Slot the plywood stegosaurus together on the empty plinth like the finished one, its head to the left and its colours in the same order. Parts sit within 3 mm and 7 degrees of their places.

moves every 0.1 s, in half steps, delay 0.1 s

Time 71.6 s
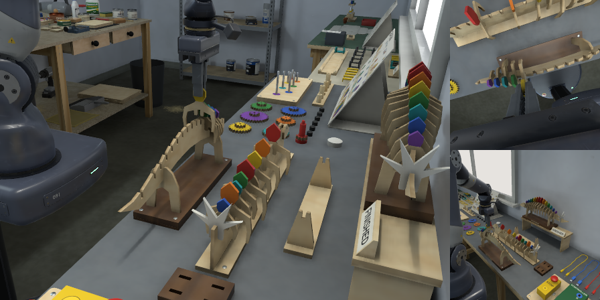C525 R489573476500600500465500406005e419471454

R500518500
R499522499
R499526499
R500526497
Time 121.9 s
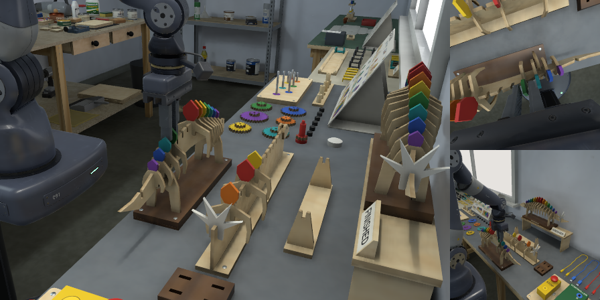C525 R476584443501600501465501406015e413470446

R499432499
R506426500
R530452500
R560486503499500501500
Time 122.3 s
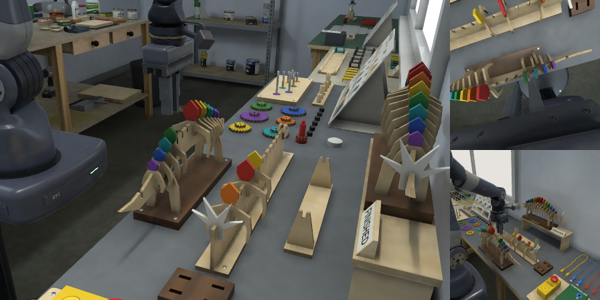C525 R477570443501600501465501406015e404469447

R585516502
R596536504
R602544504
R601542502
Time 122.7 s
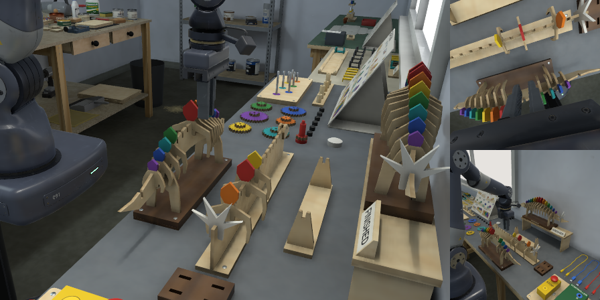C525 R496575444500600500465500406015e421471446

R595540503
R587538503
R557534503
R527532500
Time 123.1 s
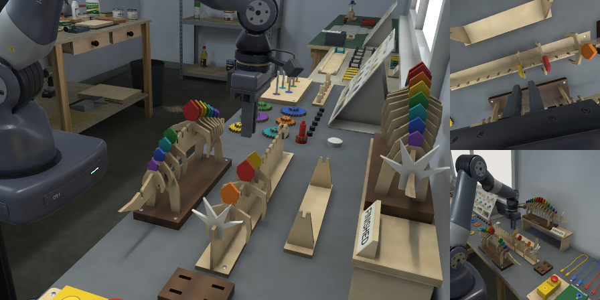C525 R516584445500600500465500406015e442480446

R507516498
R501504499
hold
hold
R497514500
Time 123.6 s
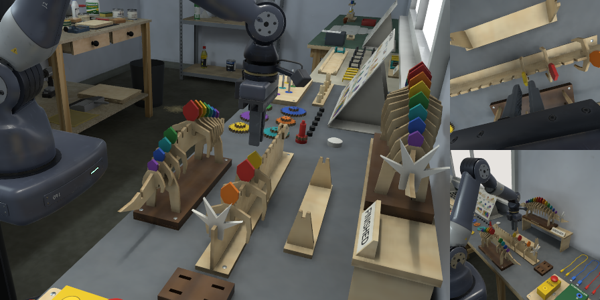C525 R518587445500600500465500406015e447483446

R497528500
R497536500
R499538499
R499532499
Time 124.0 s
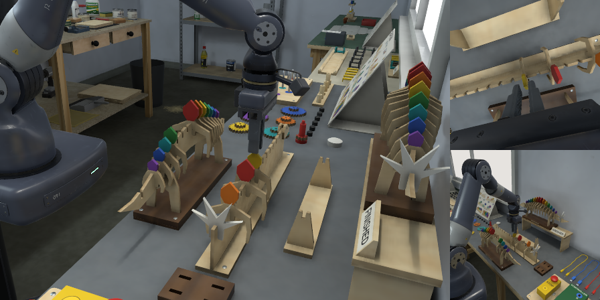C525 R518592445500600500465500406015e449485446

R499520499
R497510500
hold
hold
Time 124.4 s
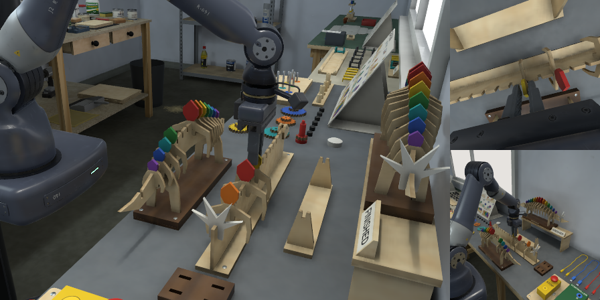C525 R518598445500600500465500406015e452486446

R499498499500500500485
hold
hold
hold
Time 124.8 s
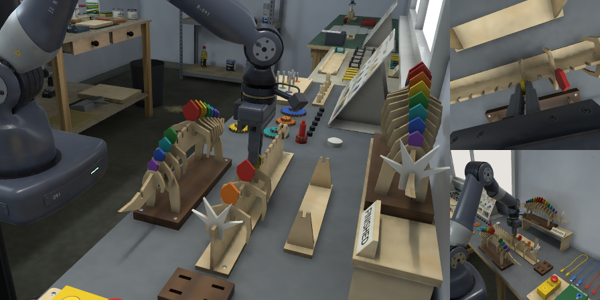C525 R518598445500600500465500406006e452486446

hold
hold
R499476499
R497450500
R496426499
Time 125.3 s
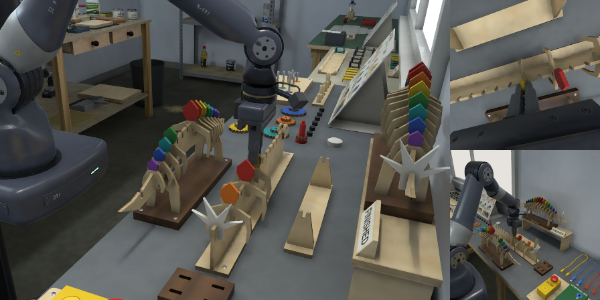C525 R518596445500600500465500406005e451486446

R490414499
R463418502
R434426505
R415434507
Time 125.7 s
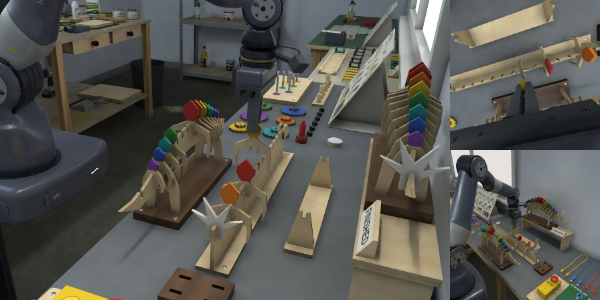C525 R515579445500600500465500406005e441479446

R408442509
R403448509500500500500
R404452507
R410466507
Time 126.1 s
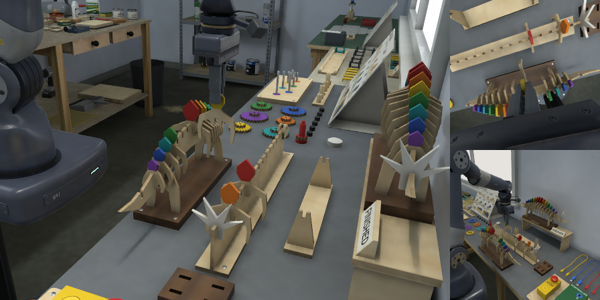C525 R496566447501600500465500406005e419471447

R418488507
R445524504
R473554500
R493558499
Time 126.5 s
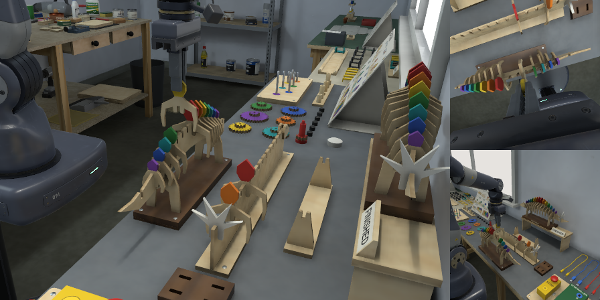C525 R479564448501600500465500406005e402468448

R500542500
R500522500
hold
hold
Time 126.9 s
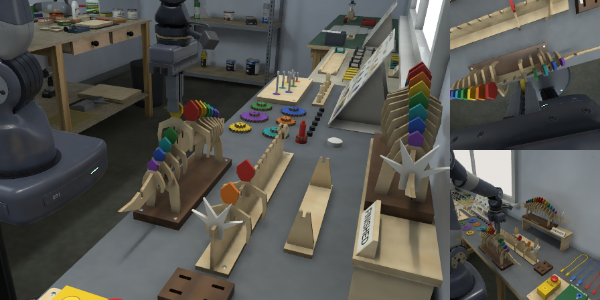C525 R478573448500600500465500406005e407469448

hold
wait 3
R501500499
hold
hold
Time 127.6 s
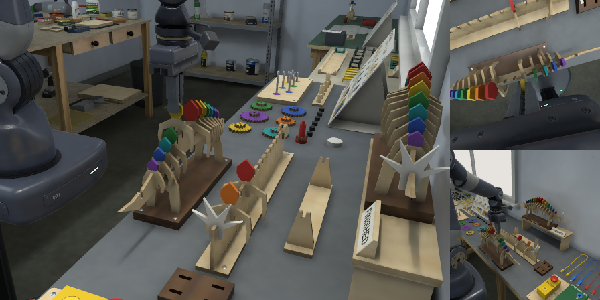C525 R478573448501600500465500406005e407469448

R499498499
R499500499
R499504499
R499512499
R499518499
R500522500
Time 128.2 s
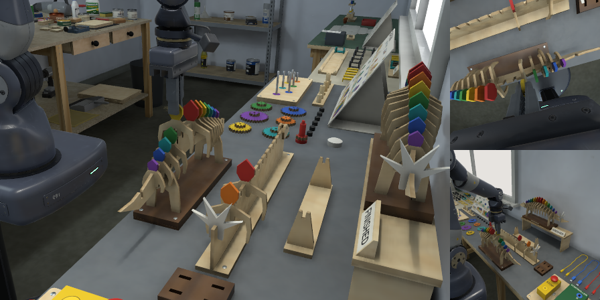C525 R478574448501600500465500406005e408469448

R500526500
R497528500
R499522499
R499516499
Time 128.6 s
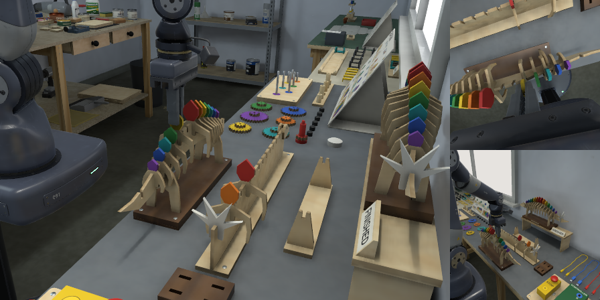C525 R478580448500600500465500406005e412469448

R499508499
hold
hold
hold
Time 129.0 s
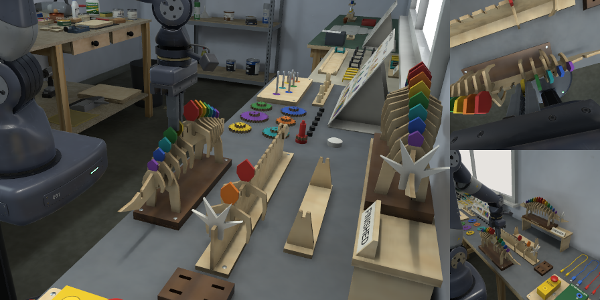C525 R478582448501600500465500406005e413470448

R500500500
hold
hold
hold
